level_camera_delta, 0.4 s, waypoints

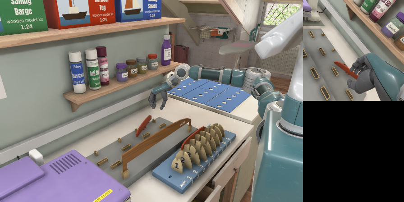R 30 510 1024, -7 100 -5, -96 -5 26, 24, tips 15 28 124, 21 66 125, 4 66 125, -13 67 122, -27 69 110. Base. Camera 686, 0 42 91, 100 0 0

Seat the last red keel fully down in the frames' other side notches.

R428581558500484503499t500500501i500500500m500500500r500500500l500500500 B500500500
